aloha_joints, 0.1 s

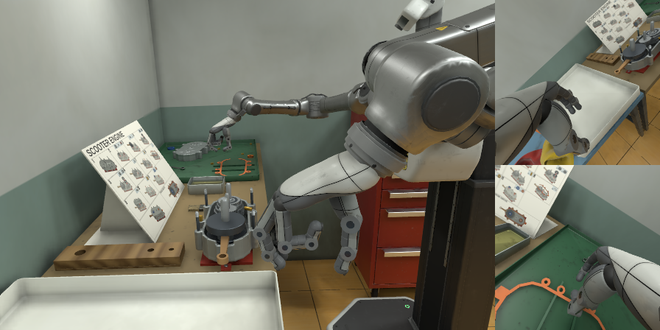R joints 31 72 -27 105 64 -62 35, 663 -452 868, 0 12 -99, 100 3 0, 9, tips 17 33 122, 18 69 123, 7 47 80, -11 43 72. L joints 28 128 -44 111 137 -35 -24, 459 598 1003, 0 0 -100, -97 25 0, 58, tips 13 -14 134, 26 -88 135, 7 -88 135, -11 -44 71. Torso joints 613. Base. Camera 527 974 1243, 1 -96 -30, -100 0 -4
[0.493, 2.241, -0.761, 1.943, 2.383, -0.606, -0.422, 0.56, 0.013, -0.014, 0.134, 0.026, -0.088, 0.135, 0.007, -0.088, 0.135, -0.011, -0.044, 0.071, 0.545, 1.264, -0.466, 1.830, 1.119, -1.078, 0.610, 0.09, 0.017, 0.033, 0.122, 0.018, 0.069, 0.123, 0.007, 0.047, 0.080, -0.011, 0.043, 0.072, 0.613, 0.000, 0.000, 0.000]

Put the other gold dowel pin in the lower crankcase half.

[0.493, 2.242, -0.761, 1.943, 2.383, -0.606, -0.422, 0.57, 0.013, -0.013, 0.133, 0.026, -0.088, 0.135, 0.007, -0.089, 0.135, -0.011, -0.044, 0.071, 0.540, 1.261, -0.465, 1.808, 1.114, -1.067, 0.605, 0.08, 0.017, 0.033, 0.122, 0.018, 0.068, 0.124, 0.007, 0.047, 0.080, -0.011, 0.043, 0.071, 0.613, 0.000, 0.000, 0.000]
